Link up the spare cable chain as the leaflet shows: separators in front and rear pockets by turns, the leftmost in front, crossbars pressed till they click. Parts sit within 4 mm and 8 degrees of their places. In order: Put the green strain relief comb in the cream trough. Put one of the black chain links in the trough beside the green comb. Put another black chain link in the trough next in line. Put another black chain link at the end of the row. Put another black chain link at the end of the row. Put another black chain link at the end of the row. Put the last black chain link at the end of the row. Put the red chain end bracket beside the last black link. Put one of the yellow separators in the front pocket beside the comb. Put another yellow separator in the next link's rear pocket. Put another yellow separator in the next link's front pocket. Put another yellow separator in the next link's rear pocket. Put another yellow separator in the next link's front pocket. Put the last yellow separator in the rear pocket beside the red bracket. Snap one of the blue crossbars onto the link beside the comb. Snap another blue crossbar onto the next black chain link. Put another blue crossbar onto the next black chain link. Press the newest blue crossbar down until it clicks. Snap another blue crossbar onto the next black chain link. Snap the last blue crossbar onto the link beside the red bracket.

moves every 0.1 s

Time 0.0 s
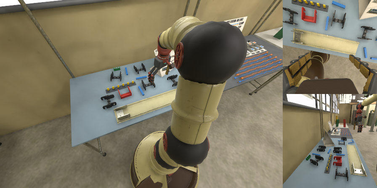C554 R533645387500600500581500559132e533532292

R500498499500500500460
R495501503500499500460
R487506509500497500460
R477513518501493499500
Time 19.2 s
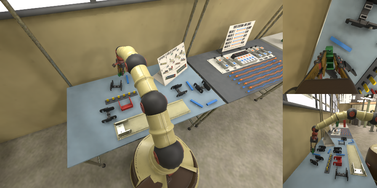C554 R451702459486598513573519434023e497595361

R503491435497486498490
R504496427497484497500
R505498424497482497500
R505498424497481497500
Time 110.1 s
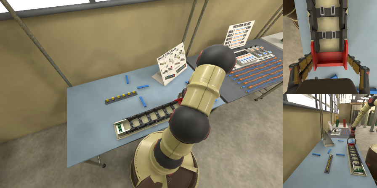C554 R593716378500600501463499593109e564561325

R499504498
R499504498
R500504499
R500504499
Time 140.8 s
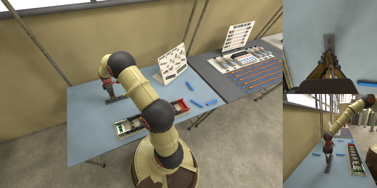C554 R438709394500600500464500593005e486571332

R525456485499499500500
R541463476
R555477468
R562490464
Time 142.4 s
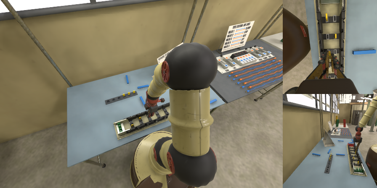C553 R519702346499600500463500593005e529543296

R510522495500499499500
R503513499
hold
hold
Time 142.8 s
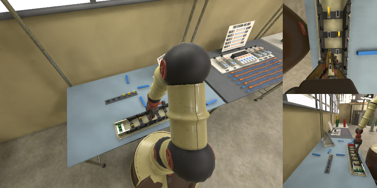C554 R522709344500600500462500593005e529546300

hold
hold
hold
R500499500
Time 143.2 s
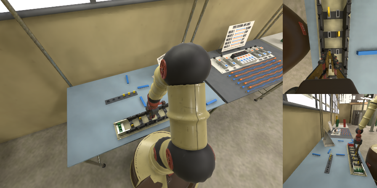C554 R522709344500600500462500593005e529545300

R499499500
hold
hold
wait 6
R501499498
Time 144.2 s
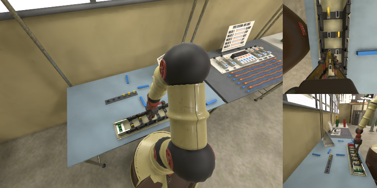C554 R522709345500600500462500593005e529546300

hold
hold
hold
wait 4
R501500499501501500500
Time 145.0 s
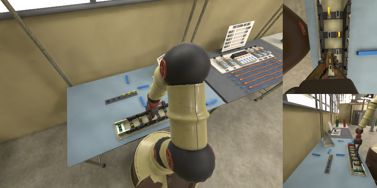C554 R522709344500600500462500593005e529546300

R501502499
R501504499
R500505500
R500505500
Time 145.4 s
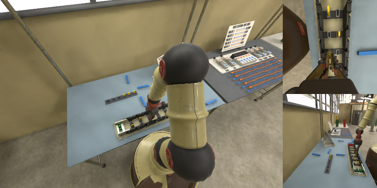C554 R522710344500600500463500593005e529547302

R500505499
R501505498
R501499499
hold
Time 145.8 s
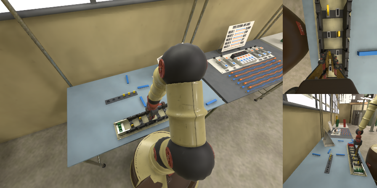C554 R522711345500600501463499593005e528547303

hold
hold
hold
hold
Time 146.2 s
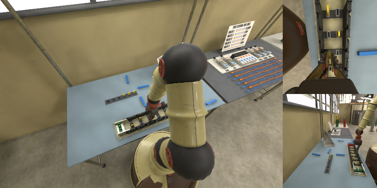C554 R522711345500600501463499593005e529547302

R501499498
hold
hold
R500499499
R501499499
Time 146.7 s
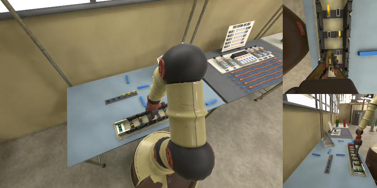C554 R522712344500600500463500593005e529547302

R501499498
R501499498
hold
R500500499
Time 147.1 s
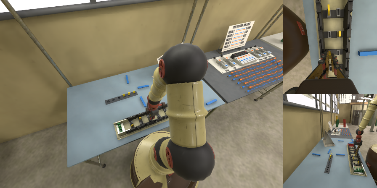C554 R522712344500600501463499593005e529547302

R500502500
R500504501
R500504501
R500504500
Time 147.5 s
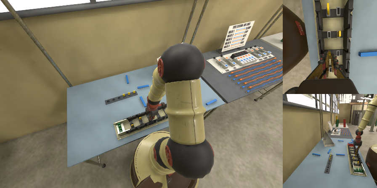C554 R522713344500600500463500593005e528548304

R501503499
R501501499
hold
hold
R500499499500500500510
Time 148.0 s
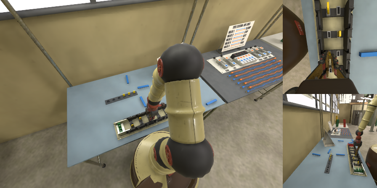C554 R522714344500600501463499593005e528549305

R500499499500500500509
hold
hold
hold
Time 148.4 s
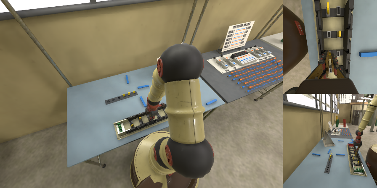C554 R522714344500600501463500593007e528549305

hold
hold
hold
R501496499
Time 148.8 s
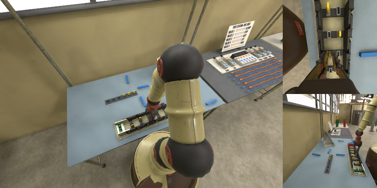C554 R522715344500600501463500593015e528549305

R501485500
R497473504500500500505
R483469518
R467474532
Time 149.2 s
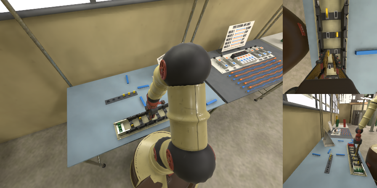C553 R519706347500600501463499593015e528545299

R454484546
R448492553
R446498554
R446499553
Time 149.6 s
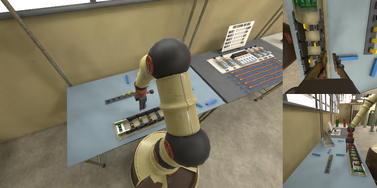C554 R503702364501600500463500593020e520548309

R446499552
R446498553
R446499553
R448500551
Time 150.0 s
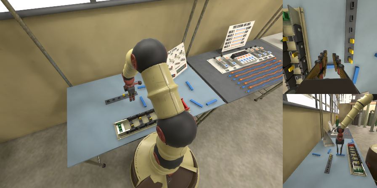C554 R478702387501600499463501593020e509556323

R454502546
R462505538
R473508527
R482509517501500501500
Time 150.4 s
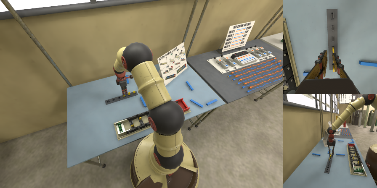C554 R463704402501600499463501593020e500565333

R492506507
hold
hold
hold
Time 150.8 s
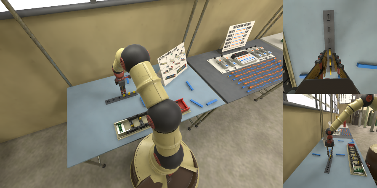C554 R461706404500600500463500593020e499567335

hold
hold
hold
hold
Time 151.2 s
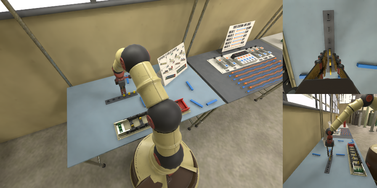C554 R461706404500600500463500593020e499567335

hold
R501509500
R501519501
R501524500
R500518500
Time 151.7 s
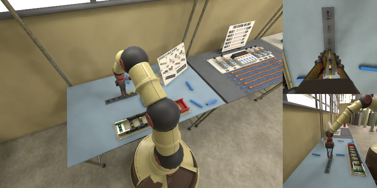C554 R461713405500600500463500593020e497571338

R501510499
hold
hold
R501498499500500500480
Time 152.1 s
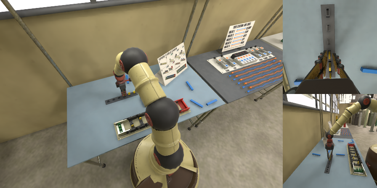C554 R461715405500600500463500593020e497572339

hold
hold
hold
hold
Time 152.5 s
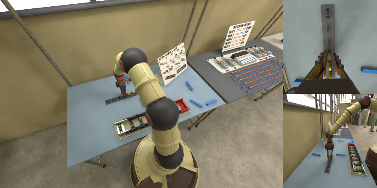C554 R461716405500600500463500593020e497572339

hold
hold
hold
hold
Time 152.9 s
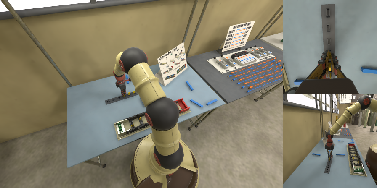C554 R461716405500600500463500593006e497572339

hold
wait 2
R501487499
R502473499
R506456496
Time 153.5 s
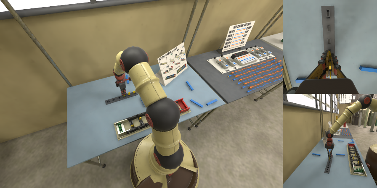C554 R461711404500600500463500593005e498569336

R514448491
R529450482
R545460474
R556477466499500500500
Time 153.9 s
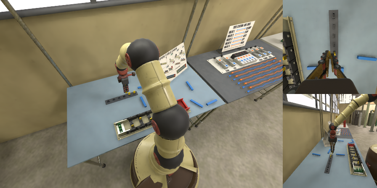C554 R471693398500600501463499593005e507556325

R561489464
R562498462
R562499463
R562499463
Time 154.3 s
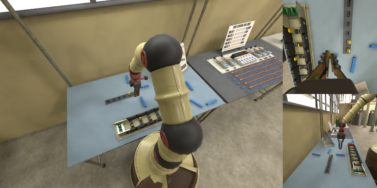C554 R492690387499600501463499593005e519547314

R562499462
R562500461
R562503462
R559510464
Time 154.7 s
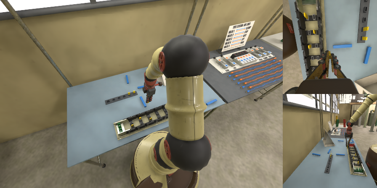C554 R516691372498600501463499593005e529543302

R554521467
R540531475
R525537484
R512533492
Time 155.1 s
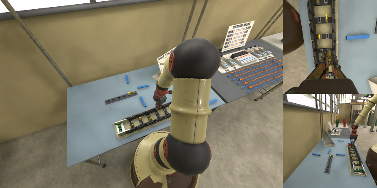C554 R535702361499600500463500593005e534545305

R504525496
R501513497
hold
hold
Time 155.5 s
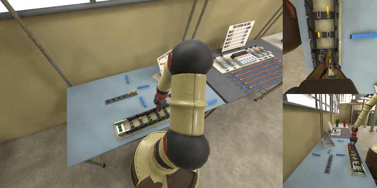C554 R537709360500600500463500593005e535549309

hold
hold
hold
hold
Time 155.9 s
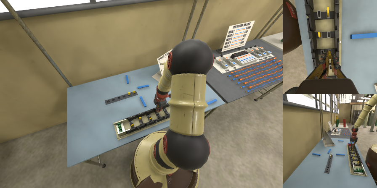C554 R537709360500600500463500593005e535549309

hold
R500499499
R500501499
R500502500501499501500
R500504499
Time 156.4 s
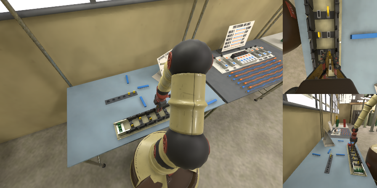C554 R537710360499600501462499593005e535549310

R501504499
R500505498
R500504499
R500505499
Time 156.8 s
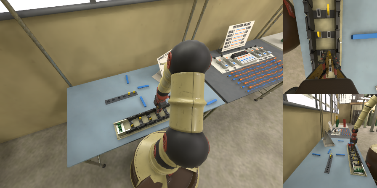C554 R537713360499600501462499593005e536550312

R500504499
R500505499
R500504499
hold
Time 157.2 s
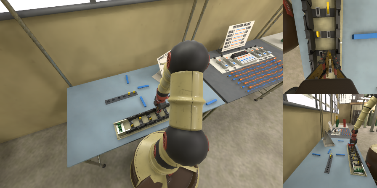C554 R537715360499600501462499593005e536552314

R500499499
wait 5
R500499498500500500510
R500499498500500500509
hold
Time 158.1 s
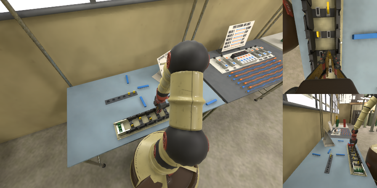C554 R537715360499600501462499593009e536552314

hold
R500498499
hold
R500497499
R500489499
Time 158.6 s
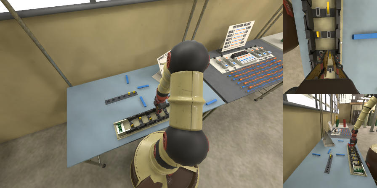C554 R537714360499600501462499593015e536552313

R500477499
R497461502
R492453505500500500505
R476462518
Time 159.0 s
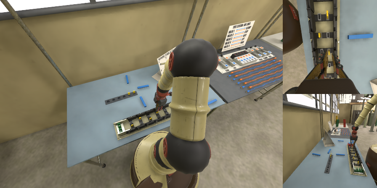C554 R536702361499600501462499593015e534545303

R459479531
R447495541
R444502544499500500500
R445505542
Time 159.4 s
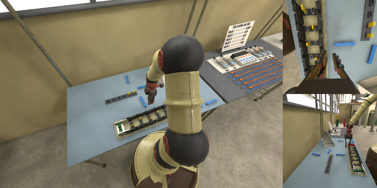C554 R520697374500600500462500593020e527546311

R446504541
R446504540
R445505541
R445506541501501501500
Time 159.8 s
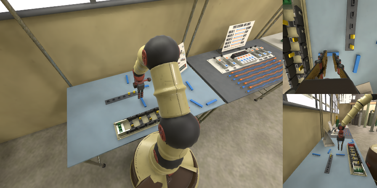C554 R496699392501600499462501593020e517554324

R447507540
R453508535
R462509528
R473510520
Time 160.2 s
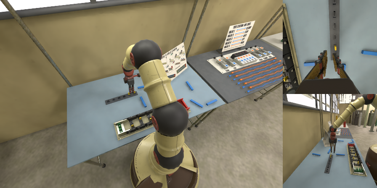C554 R479702404501600499463501593020e508563334

R482510513
R491507506
hold
hold
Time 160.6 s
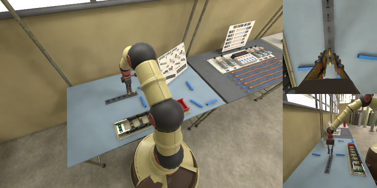C554 R473706409500600500463500593020e505566337

hold
hold
hold
hold
R501509499
